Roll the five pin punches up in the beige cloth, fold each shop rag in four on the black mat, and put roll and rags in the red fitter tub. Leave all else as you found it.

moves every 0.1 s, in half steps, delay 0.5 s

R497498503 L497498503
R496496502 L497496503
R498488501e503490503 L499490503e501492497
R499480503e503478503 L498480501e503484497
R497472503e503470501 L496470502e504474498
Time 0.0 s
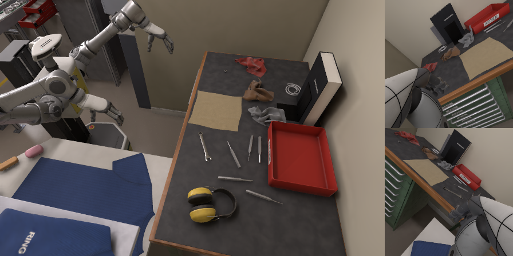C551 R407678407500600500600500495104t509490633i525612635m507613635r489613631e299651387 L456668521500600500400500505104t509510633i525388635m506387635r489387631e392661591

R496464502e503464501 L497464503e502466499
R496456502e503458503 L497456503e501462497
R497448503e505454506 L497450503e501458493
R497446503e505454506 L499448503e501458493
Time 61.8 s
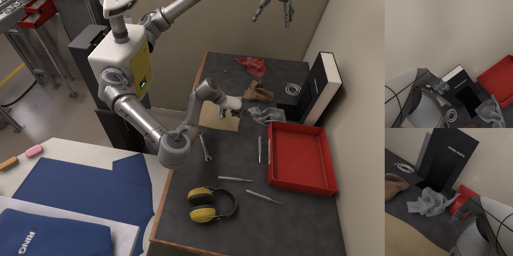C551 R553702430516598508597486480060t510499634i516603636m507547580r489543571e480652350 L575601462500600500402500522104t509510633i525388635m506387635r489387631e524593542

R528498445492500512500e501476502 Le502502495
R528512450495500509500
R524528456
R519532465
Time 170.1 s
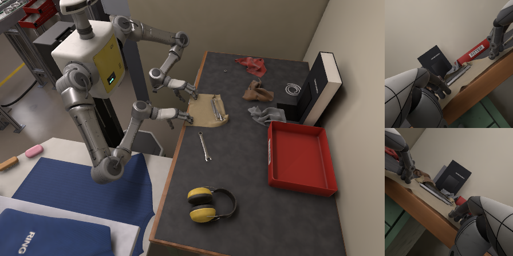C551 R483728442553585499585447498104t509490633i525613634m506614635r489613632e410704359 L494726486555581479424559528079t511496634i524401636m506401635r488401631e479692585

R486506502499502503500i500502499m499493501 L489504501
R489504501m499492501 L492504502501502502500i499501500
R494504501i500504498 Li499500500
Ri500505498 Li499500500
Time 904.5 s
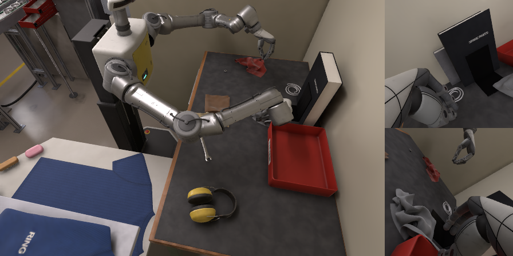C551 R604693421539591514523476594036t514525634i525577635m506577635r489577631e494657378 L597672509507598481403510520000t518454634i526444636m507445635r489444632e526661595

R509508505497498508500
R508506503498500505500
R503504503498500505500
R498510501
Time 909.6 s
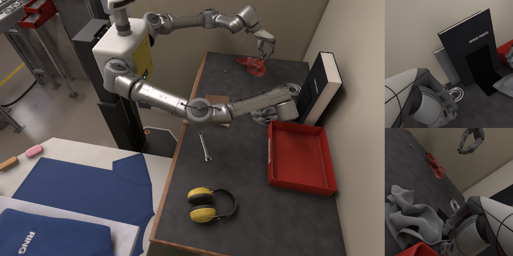C551 R610704431530595512524480595013t516536634i525564635m506565635r489566631e505658396 L597672509507598481403510520000t518454634i526444636m507445635r489444632e526661595

Rt501504500i500496500m500495500r500495500 Lt501497499
Rt501504500i500496500m500495500r500495500
Rt501504500i500496500m500495500r500495500
Rt501504500i500495500m500495500r500495500
Rt501505500i500495500m500494500r500495500
Rt501506499i500494499m500494499r500495500
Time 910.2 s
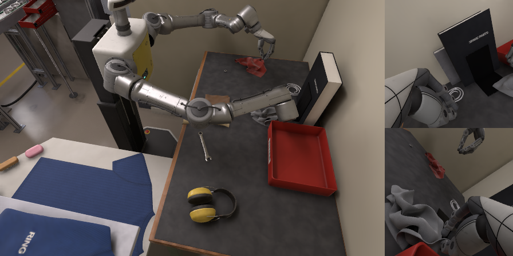C551 R610704431530595512524480595004t517541634i525561635m506561635r489561631e505658396 L597672509507598481403510520000t518454634i526444636m507445635r489444632e526661595

Rt501505499i500496499m500497499
Rt502515495i498492497m500495497
Rt503524491i497488495m499492495
Rt504529489i496485494m499490495
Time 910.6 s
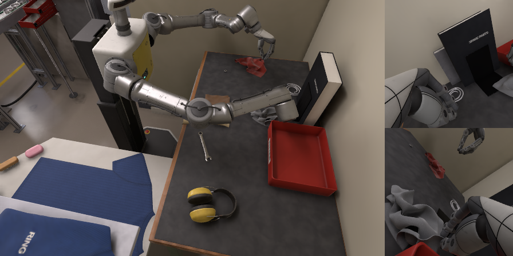C551 R610704431530595512524480595000t517542635i525558636m507556636r489555632e505658396 L597672509507598481403510520000t518454634i526444636m507445635r489444632e526661595

Rt503528489
Rt503527489
Rt503526489
Rt503526489
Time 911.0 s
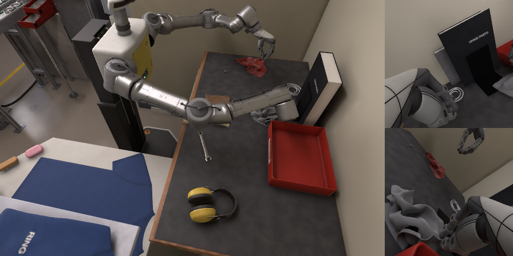C551 R610704431530595512524480595000t517542636i526556636m507555637r489551631e505658396 L597672509507598481403510520000t518454634i526444636m507445635r489444632e526661595

Rt503526489
Rt503526489
Rt503525489
Rt503525489i495484493
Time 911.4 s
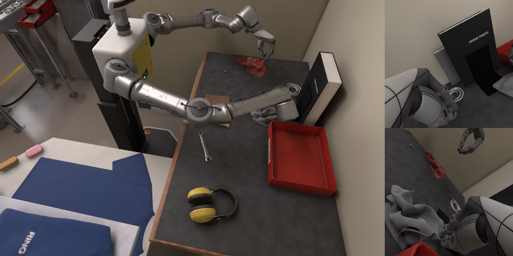C551 R610704431530595512524480595000t517545635i526556636m507555636r489551631e505658396 L597672509507598481403510520000t518454634i526444636m507445635r489444632e526661595

Rt503525489
Rt503525489
Rt503525489
Rt503525489
Rt503525489
Rt503525489
Rt503525489
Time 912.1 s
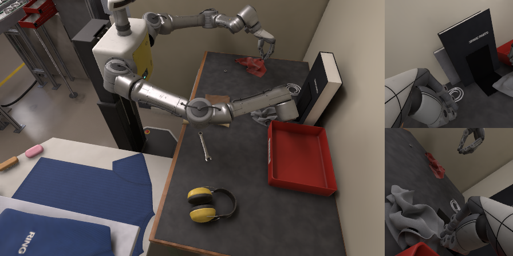C551 R610704431530595512524480595000t518546635i523558637m507554636r489551631e505658396 L597672509507598481403510520000t518454634i526444636m507445635r489444632e526661595

Rt503525489
R494496501t503525489
R494492501t503525489
R493488503t503525489
R492482506t503525489
R492478506t503525489
R491474509t503525489
R490472511t503525489
R488470512499500498500t503525489
R487470510497500497500t503525489
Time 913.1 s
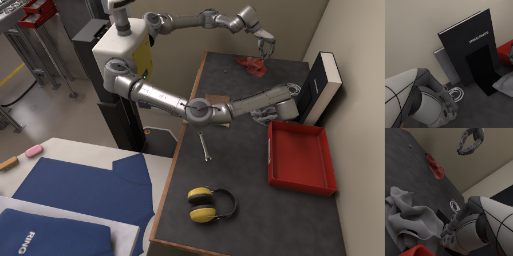C551 R610702432530595512524480595000t518546635i523558637m507554636r489551631e504657394 L597672509506598481403510520000t518454634i526444636m507445635r489444632e526661595

R487470510t503525489e498478495
R487470510497502499500t503525489e501482497
R487470510495502498500t503525489e498486496
R485470511t503525489
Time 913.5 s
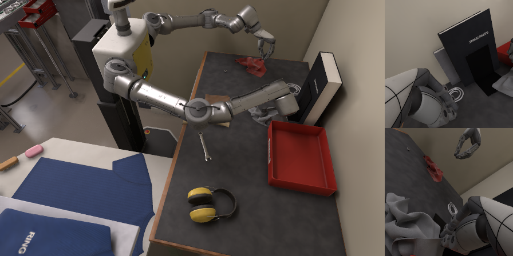C551 R608696434530595512524481595000t518546635i523558637m507554636r489551631e503656392 L597672509506598481403510520000t518454634i526444636m507445635r489444632e526661595

R485470511497500499500t503525489
R487472510497500497500t503525489
R489476509t503525489
R490480507497502499500t503525489
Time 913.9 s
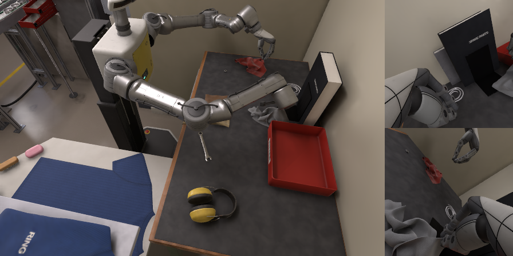C551 R607690436532595508525484596000t518546635i523558637m507554636r489551631e502652389 L597672509507598481403510520000t518454634i526444636m507445635r489444632e526661595

R491484504t503525489
R493490503498500501500t503525489
R496494502t503525489
Rt503525489
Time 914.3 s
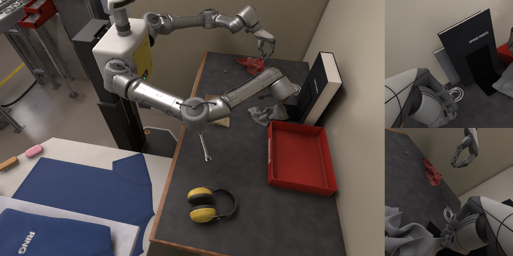C551 R604685439533594506524485596000t518546635i523558637m507554636r489551631e501649387 L597672509507598481403510520000t518454634i526444636m507445635r489444632e526661595

Rt503525489
Rt503525489
Rt503525489
R496498500499500498500t503525489
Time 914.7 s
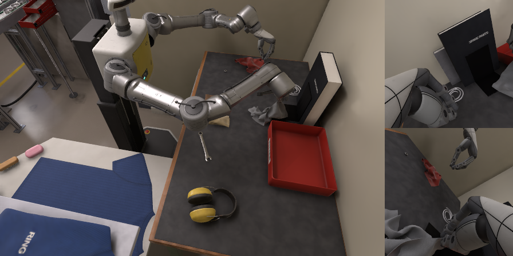C551 R604683439533594504525487596000t518546635i523558637m507554636r489551631e501647386 L597672509507598481403510520000t518454634i526444636m507445635r489444632e526661595

R495494502t503525489
R494490505499500498500t503525489
R492482510499502498500t503525489
R487476515498502496500t503525489 Lt501497499
R485470520498502495500t503525489
R482464524498502495500t503525489
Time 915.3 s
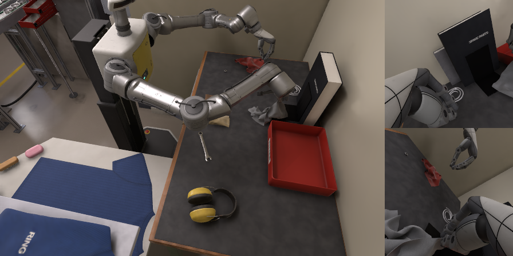C551 R604683439533594504525487596000t518546635i523558637m507554636r489551631e500647386 L597672509507598481403510520000t518454634i526444636m507445635r489444632e526661595

R480460524496502495500t503525489
R480458524495502494500t503525489e497474499
R480458524497502493500t503525489e500472500
R481458522498502495500t503525489
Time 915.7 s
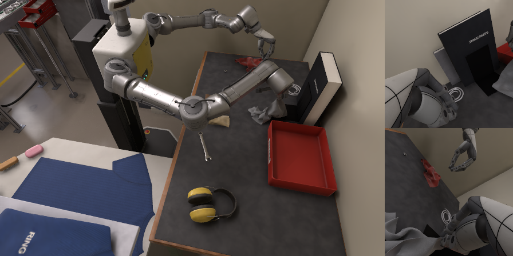C551 R602679442535594503526488596000t518546635i523558637m507554636r489551631e499645384 L597672509506598481403510520000t518454634i526444636m507445635r489444632e526661595

R480458523498502495500t503525489
R479458521497504493500t503525489
R480456518496504491500t503525489
R479458516497504493500t503525490
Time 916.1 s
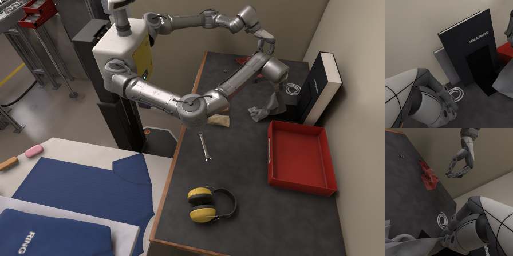C551 R599670447539592499527489596000t518546635i523558637m507554636r489551631e498639383 L597672509506598481403510520000t518454634i526444636m507445635r489444632e526661595

R478458519497506493500t503525490
R478458519494508492500t503525490
R477458517494508492500t503524489
R477456517496506491500t503524489
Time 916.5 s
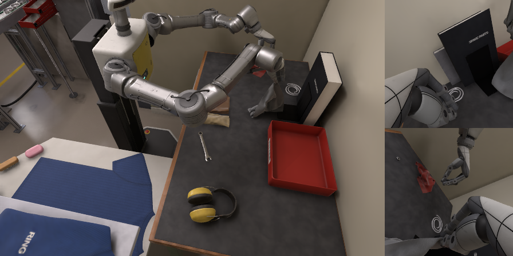C551 R595661452544590496529491595000t518546635i523558637m507554636r489551631e496634381 L597672509506598481403510520000t518454634i526444636m507445635r489444632e526661595

R476456515496508491500t503524489e497474503 Lt500498499
R476456515496508491500t503525490e499472507
R476456515496508491500t503525490e499476507
R477456513496508491500t503525490e499478507
